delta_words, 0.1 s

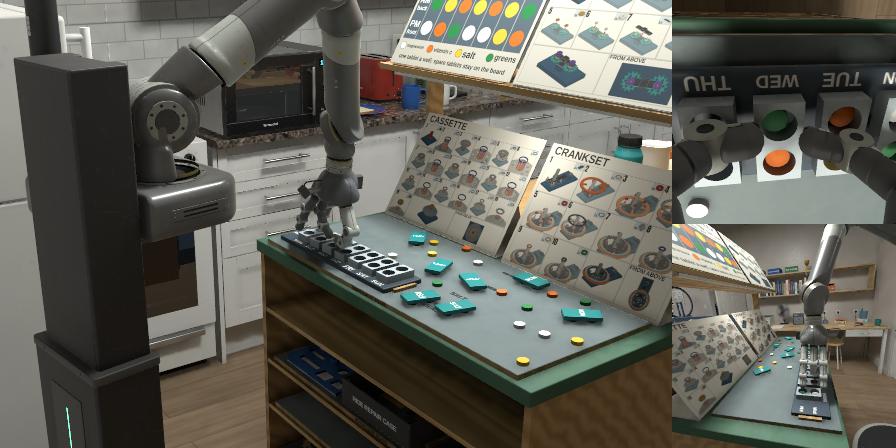R -7 649 1819, -7 99 11, -53 -13 84, 23, tips 0 -26 158, 30 102 172, 0 20 160, -30 102 172. Base. Camera 702, 0 32 95, 100 0 0

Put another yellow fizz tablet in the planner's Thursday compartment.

R right 21 up 4 away 1 ccw 1 open 12t500496500i500518488m500508500r500518488
